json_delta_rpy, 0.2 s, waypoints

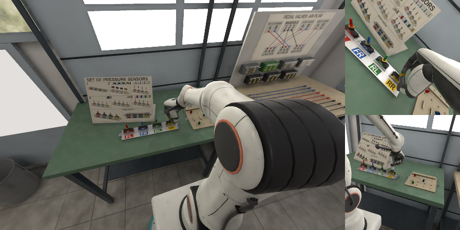R 549 -23 915, -1 1 -100, 98 21 0, 0, tips 24 52 154, 26 81 156, 9 64 89, -15 60 80, -31 59 72. Base. Camera 19 132 1492, 68 -21 -70, -30 -95 0

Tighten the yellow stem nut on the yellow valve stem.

{"arm": {"position": {"x": -0.1, "y": 0.4, "z": 0.4}, "rotation": {"roll": -0.4, "pitch": -0.4, "yaw": -6.9}, "thumb": {"thumb_x": 1.1, "thumb_y": 9.2, "thumb_z": -4.0}, "index": {"index_x": 1.7, "index_y": -9.9, "index_z": -4.9}, "middle": {"middle_x": 0.0, "middle_y": 0.0, "middle_z": -0.1}, "ring": {"ring_x": 0.5, "ring_y": -0.4, "ring_z": 0.0}, "little": {"little_x": 0.6, "little_y": -0.1, "little_z": -0.2}}, "base": {"forward": 0.0, "left": 0.1, "turn_left": 0.0}}
